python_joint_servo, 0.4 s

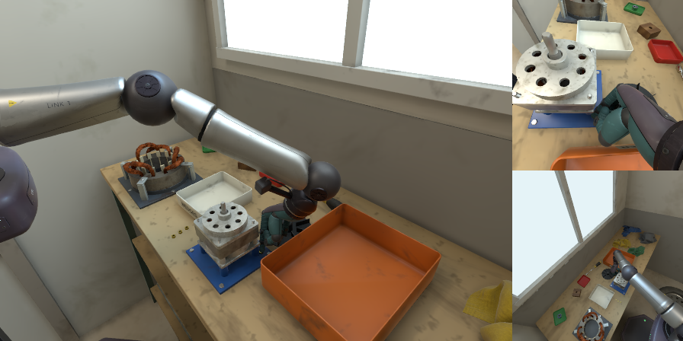R joints 20 90 -43 39 -119 -92 70, 524 -261 848, -47 -6 -88, 34 91 -25, 0, tips 21 45 80, 18 48 125, 6 44 75, -10 41 66, -22 39 59. Torso joints 798. Base. Camera 221 -652 1360, 51 69 -51, 78 -62 -5
arm.servo_j([0.358, 1.570, -0.745, 0.672, -2.076, -1.613, 1.222])
arm.gripper.move(0.000)
arm.move_thumb(0.021, 0.045, 0.080)
arm.move_index(0.018, 0.048, 0.125)
arm.move_middle(0.006, 0.044, 0.075)
arm.move_ring(-0.010, 0.041, 0.066)
arm.move_little(-0.022, 0.039, 0.059)
torso.move(0.798)
base.move(0.000, 0.000, 0.000)

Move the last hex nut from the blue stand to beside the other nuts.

arm.servo_j([0.361, 1.578, -0.744, 0.663, -2.075, -1.612, 1.225])
